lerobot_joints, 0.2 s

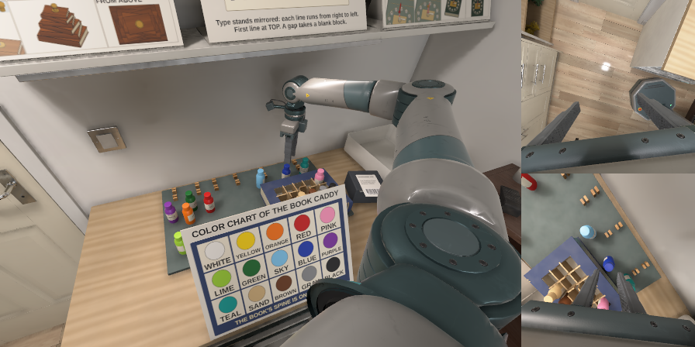R joints 83 77 -92 84 -90 81 -13, 535 -639 148, -1 0 -100, 34 -94 -1, 40. L joints -3 108 5 112 107 -85 23, 437 545 332, 0 0 -100, 0 -100 0, 128. Torso joints 825. Base. Head -45 42. Camera 115 -59 696, 52 -53 -67, -71 -71 0
{"right_j1.pos": 82.8, "right_j2.pos": 76.8, "right_j3.pos": -92.1, "right_j4.pos": 83.8, "right_j5.pos": -90.4, "right_j6.pos": 81.0, "right_j7.pos": -13.0, "right_grip.pos": 31, "left_j1.pos": -3.3, "left_j2.pos": 108.0, "left_j3.pos": 5.2, "left_j4.pos": 112.1, "left_j5.pos": 107.3, "left_j6.pos": -84.8, "left_j7.pos": 22.6, "left_grip.pos": 100, "t1.pos": 824.6, "forward.pos": 0.0, "left.pos": 0.0, "turn_left.pos": 0.0, "pan.pos": -45.0, "tilt.pos": 41.9}

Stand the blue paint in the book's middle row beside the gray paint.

{"right_j1.pos": 81.5, "right_j2.pos": 75.7, "right_j3.pos": -92.3, "right_j4.pos": 82.9, "right_j5.pos": -90.8, "right_j6.pos": 79.1, "right_j7.pos": -12.7, "right_grip.pos": 31, "left_j1.pos": -3.0, "left_j2.pos": 107.8, "left_j3.pos": 5.0, "left_j4.pos": 112.2, "left_j5.pos": 107.2, "left_j6.pos": -84.9, "left_j7.pos": 22.7, "left_grip.pos": 100, "t1.pos": 824.6, "forward.pos": 0.0, "left.pos": 0.0, "turn_left.pos": 0.0, "pan.pos": -45.0, "tilt.pos": 41.9}
